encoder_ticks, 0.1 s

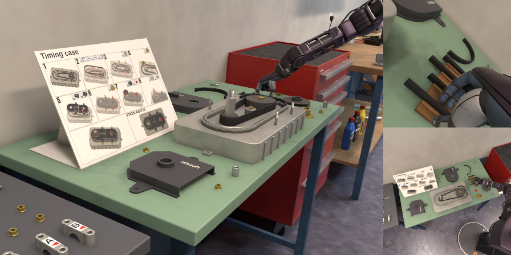R joints -11 56 -11 70 24 -32 60, 347 -544 27, -1 0 -100, 72 -70 0, 18, tips 13 24 105, 20 54 105, 5 55 105, -9 34 56, -18 33 50. Torso joints 883. Base. Camera 1012 963 455, -23 -91 -33, -97 22 7
1921,2680,1919,2846,2324,1680,2725,18,13,24,105,20,54,105,5,55,105,-9,34,56,-18,33,50,883,0,0,2048

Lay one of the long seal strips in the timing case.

1922,2680,1919,2845,2324,1680,2725,8,13,30,105,20,50,105,5,50,105,-9,34,56,-17,33,50,883,0,0,2048
